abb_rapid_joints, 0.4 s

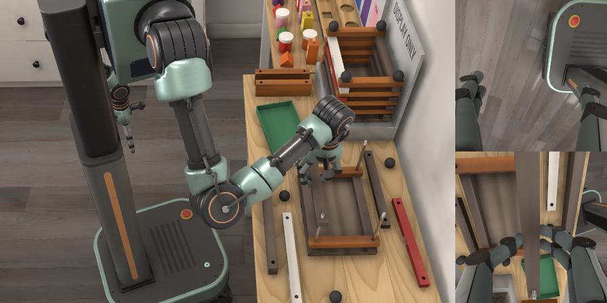R joints -6 37 118 40 -108 -143, 371 -349 963, -1 3 -100, -94 33 2, 18, tips 0 -18 145, 12 17 146, -12 17 146. L joints -41 8 68 13 -27 84, -1 300 598, 0 0 -100, 0 -100 0, 126, tips 0 75 145, 12 -74 147, -12 -74 147. Torso joints 836. Base. Camera -138 -1020 2044, 24 59 -77, 93 -36 1
T_ROB_R: MoveAbsJ [-5.6,36.6,118.5,40.1,-107.6,-143.0], vmax, fine, tool0;
T_ROB_R: g_MoveTo 17.5;
T_ROB_R: Set_thumb [0.0,-17.7,144.8];
T_ROB_R: Set_index [11.5,17.1,145.9];
T_ROB_R: Set_middle [-11.5,16.9,146.4];
T_ROB_L: MoveAbsJ [-41.1,7.7,67.8,12.7,-27.1,83.7], vmax, fine, tool0;
T_ROB_L: g_MoveTo 126.1;
T_ROB_L: Set_thumb [0.0,75.1,145.4];
T_ROB_L: Set_index [11.5,-74.1,146.5];
T_ROB_L: Set_middle [-11.5,-74.1,146.5];
Set_torso [835.7];
Set_base [0.0,0.0,0.0];

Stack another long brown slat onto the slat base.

T_ROB_R: MoveAbsJ [-7.8,29.4,110.4,31.2,-100.6,-150.5], vmax, fine, tool0;
T_ROB_R: g_MoveTo 2.6;
T_ROB_R: Set_thumb [0.0,9.4,130.8];
T_ROB_R: Set_index [11.5,-5.8,135.1];
T_ROB_R: Set_middle [-11.5,-7.0,136.3];
Set_base [0.1,0.0,0.0];
